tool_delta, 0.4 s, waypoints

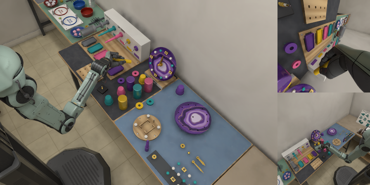R -91 1052 971, 80 43 41, -55 25 80, 5, tips 19 45 148, 31 67 150, 7 71 151, -13 51 67. Base. Camera 1210, 1 82 57, 100 -1 0

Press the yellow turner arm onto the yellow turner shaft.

R497633515488456470495t503519493i498490496m500485492r500499501 B500500500
